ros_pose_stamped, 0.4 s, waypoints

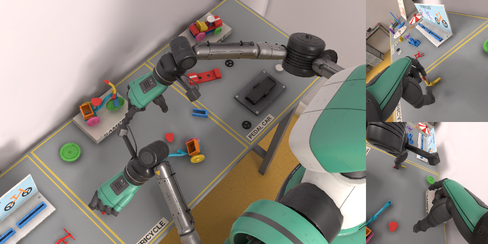R 525 67 131, 0 -1 -100, 39 92 0, 68, tips 16 -9 124, 15 105 124, 7 44 74, -10 40 65, -21 39 59. L 456 270 26, 10 4 -99, -17 -98 -6, 16, tips 17 -25 106, 17 -69 108, 6 -44 74, -10 -40 66, -21 -39 59. Base. Camera 35 566 1277, 30 -41 -86, -74 -67 6
right_pose: {position: {x: 0.5253, y: 0.0674, z: 0.1309}, orientation: {x: 0.198, y: 0.980, z: -0.003, w: 0.001}}
right_gripper: {position: 0.0683}
right_thumb: {thumb_x: 0.0157, thumb_y: -0.0091, thumb_z: 0.1239}
right_index: {index_x: 0.0155, index_y: 0.1048, index_z: 0.1239}
right_middle: {middle_x: 0.0065, middle_y: 0.0437, middle_z: 0.0744}
right_ring: {ring_x: -0.0097, ring_y: 0.0401, ring_z: 0.0654}
right_little: {little_x: -0.0214, little_y: 0.0389, little_z: 0.0590}
left_pose: {position: {x: 0.4562, y: 0.2697, z: 0.0256}, orientation: {x: -0.995, y: 0.085, z: -0.050, w: 0.024}}
left_gripper: {position: 0.0159}
left_thumb: {thumb_x: 0.0169, thumb_y: -0.0254, thumb_z: 0.1064}
left_index: {index_x: 0.0172, index_y: -0.0685, index_z: 0.1076}
left_middle: {middle_x: 0.0061, middle_y: -0.0440, middle_z: 0.0742}
left_ring: {ring_x: -0.0100, ring_y: -0.0402, ring_z: 0.0659}
left_little: {little_x: -0.0211, little_y: -0.0386, little_z: 0.0594}
base: {forward: 0.0000, left: 0.0000, turn_left: 0.000}

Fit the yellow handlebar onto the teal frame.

right_pose: {position: {x: 0.5253, y: 0.0675, z: 0.1307}, orientation: {x: 0.198, y: 0.980, z: -0.003, w: 0.001}}
right_gripper: {position: 0.0721}
right_thumb: {thumb_x: 0.0154, thumb_y: -0.0127, thumb_z: 0.1226}
right_index: {index_x: 0.0155, index_y: 0.1053, index_z: 0.1237}
right_middle: {middle_x: 0.0066, middle_y: 0.0438, middle_z: 0.0746}
right_ring: {ring_x: -0.0104, ring_y: 0.0404, ring_z: 0.0660}
right_little: {little_x: -0.0212, little_y: 0.0390, little_z: 0.0592}
left_pose: {position: {x: 0.4563, y: 0.2688, z: 0.0202}, orientation: {x: -0.995, y: 0.085, z: -0.050, w: 0.024}}
left_thumb: {thumb_x: 0.0171, thumb_y: -0.0252, thumb_z: 0.1064}
left_index: {index_x: 0.0172, index_y: -0.0686, index_z: 0.1077}
left_middle: {middle_x: 0.0061, middle_y: -0.0441, middle_z: 0.0742}
left_ring: {ring_x: -0.0098, ring_y: -0.0404, ring_z: 0.0661}
left_little: {little_x: -0.0208, little_y: -0.0386, little_z: 0.0594}
